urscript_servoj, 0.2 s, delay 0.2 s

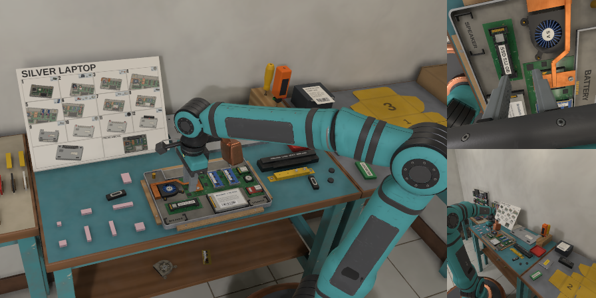R joints -31 -13 122 0 72 126, 440 227 74, 0 -1 -100, 100 -8 0, 30. Camera -431 732 994, 65 -45 -62, -50 -86 11
servoj([-0.5435, -0.2353, 2.1266, -0.0079, 1.2507, 2.1935])
rq_move(185)

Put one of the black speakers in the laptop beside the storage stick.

servoj([-0.6484, -0.0603, 1.9657, -0.0036, 1.2309, 2.2332])
